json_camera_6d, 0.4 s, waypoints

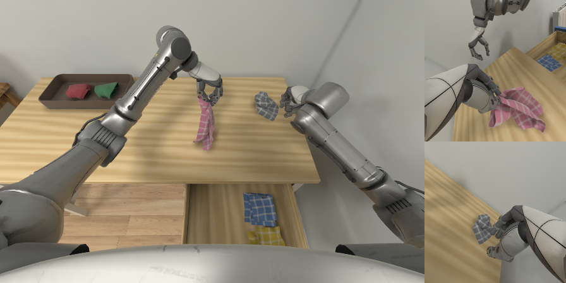R 288 -125 707, 0 40 91, 0 -91 40, 28, tips 15 29 134, 25 73 136, 7 73 135, -11 73 131. L -12 -151 670, -2 56 83, -100 -2 -1, 0, tips 18 -48 132, 25 -62 135, 7 -60 134, -11 -57 131. Base. Head 0 56. Camera 1520, 0 -56 -83
{"right": {"position": [0.288, -0.125, 0.707], "rotation": [-1.000, 0.002, 0.001, -0.001, -0.915, 0.404], "gripper": 0.028, "thumb": [0.015, 0.029, 0.134], "index": [0.025, 0.073, 0.136], "middle": [0.007, 0.073, 0.135], "ring": [-0.011, 0.073, 0.131]}, "left": {"position": [-0.012, -0.151, 0.670], "rotation": [-0.009, 0.831, -0.557, -1.000, -0.021, -0.014], "gripper": 0.000, "thumb": [0.018, -0.048, 0.132], "index": [0.025, -0.062, 0.135], "middle": [0.007, -0.060, 0.134], "ring": [-0.011, -0.057, 0.131]}, "base": [0.000, 0.000, 0.000], "head": [0.001, 0.976]}

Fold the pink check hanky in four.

{"right": {"position": [0.288, -0.125, 0.707], "rotation": [-1.000, 0.002, 0.001, -0.001, -0.915, 0.404], "gripper": 0.028, "thumb": [0.015, 0.029, 0.134], "index": [0.025, 0.073, 0.136], "middle": [0.007, 0.073, 0.135], "ring": [-0.011, 0.073, 0.131]}, "left": {"position": [0.014, -0.145, 0.688], "rotation": [0.005, 0.833, -0.554, -0.999, -0.018, -0.035], "gripper": 0.000, "thumb": [0.018, -0.056, 0.129], "index": [0.024, -0.056, 0.133], "middle": [0.007, -0.059, 0.133], "ring": [-0.011, -0.057, 0.131]}, "base": [0.000, 0.000, 0.000], "head": [0.001, 0.976]}
